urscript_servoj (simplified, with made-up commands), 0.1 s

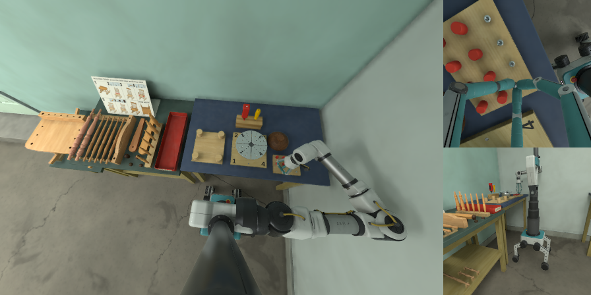R joints 75 91 -81 126 -95 83 92, 325 -365 898, 0 0 -100, -54 84 0, 2, tips 0 -11 199, 5 2 199, -5 3 199. Torso joints 352. Base. Camera 62 -5 1851, 36 4 -93, 11 -99 -1
servoj([1.3006, 1.5963, -1.4123, 2.1952, -1.6587, 1.4493, 1.6054])
rq_move(252)
set_thumb([0.000, -0.011, 0.199])
set_index([0.005, 0.002, 0.199])
set_middle([-0.005, 0.003, 0.199])
set_torso([0.352])
set_base([0.000, 0.000, 0.0000])

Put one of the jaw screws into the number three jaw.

servoj([1.3033, 1.5954, -1.4093, 2.1945, -1.6546, 1.4551, 1.6045])
rq_move(255)
set_thumb([0.000, -0.007, 0.197])
set_index([-0.002, -0.002, 0.196])
set_middle([0.001, 0.000, 0.196])
